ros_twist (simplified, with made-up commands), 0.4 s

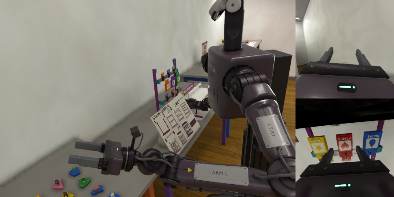R 206 -720 78, 85 -53 3, 53 85 0, 73. L 604 415 483, 92 14 37, 22 -96 -17, 74. Base. Camera 359 841 800, 8 -92 -39, -99 -3 -11

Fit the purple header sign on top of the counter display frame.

right_twist: {linear: {x: -0.058, y: 0.033, z: 0.073}, angular: {x: 0.05, y: 0.10, z: -0.06}}
right_gripper: {position: 0.073}
left_twist: {linear: {x: -0.001, y: 0.002, z: 0.000}, angular: {x: 0.00, y: 0.00, z: 0.00}}
left_gripper: {position: 0.074}
cmd_vel: {linear: {x: 0.000, y: 0.000}, angular: {z: 0.000}}
